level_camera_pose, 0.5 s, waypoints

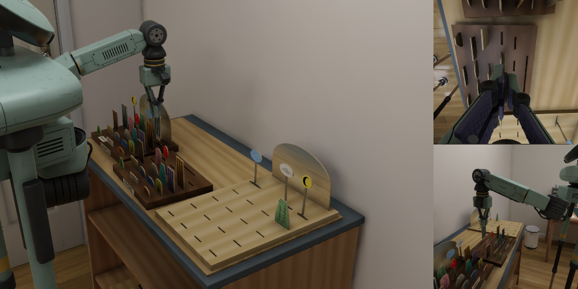R -185 567 1477, 1 100 -1, 86 0 52, 2. Base. Camera 784, 0 42 91, 100 -1 0
R454642619501600499586500552002 B500500500

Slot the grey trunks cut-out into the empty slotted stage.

R447657625500600500586500551000
